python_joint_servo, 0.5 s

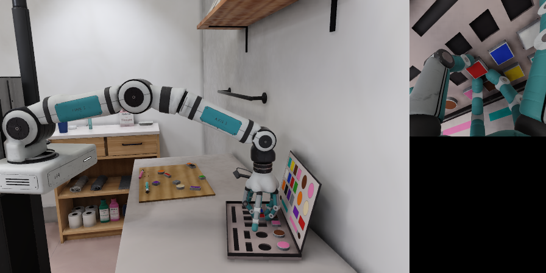R joints -6 70 46 0 64 2, 786 72 26, 0 0 -100, 100 6 0, 27, tips 0 -22 147, 103 -33 137, 13 17 147, -13 17 147, -105 -34 136. Torso joints 663. Base. Camera 717 -851 474, -12 97 -20, 99 12 -2
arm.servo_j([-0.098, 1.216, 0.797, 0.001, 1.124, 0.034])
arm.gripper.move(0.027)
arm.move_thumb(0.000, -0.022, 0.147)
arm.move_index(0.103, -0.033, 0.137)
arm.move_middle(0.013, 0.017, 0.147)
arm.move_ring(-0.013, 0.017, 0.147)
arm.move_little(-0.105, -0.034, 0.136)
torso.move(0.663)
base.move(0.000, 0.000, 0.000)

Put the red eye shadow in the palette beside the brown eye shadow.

arm.servo_j([-0.099, 1.214, 0.804, 0.001, 1.119, 0.035])
arm.gripper.move(0.030)
arm.move_thumb(0.000, -0.023, 0.147)
arm.move_index(0.104, -0.034, 0.136)
arm.move_middle(0.014, 0.018, 0.147)
arm.move_ring(-0.014, 0.018, 0.147)
arm.move_little(-0.106, -0.034, 0.136)
